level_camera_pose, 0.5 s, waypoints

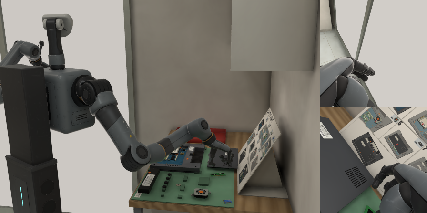R 264 621 1436, 3 100 -1, 99 -3 14, 35, tips 17 11 113, 27 82 114, 6 44 74, -13 40 67. L -630 254 1917, 64 63 45, 76 -43 -49, 96, tips 17 13 122, 29 -106 123, 6 -107 125, -18 -107 121. Base. Camera 666, -1 23 97, 100 3 0
R566655609503600499599497514035t500500500i500500500m500500500r500500500 L343563729564563545576457451096t500500500i500500500m500500500r500500500 B500500500

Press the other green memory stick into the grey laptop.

R564655606501600499567500574035i500499500r500500499
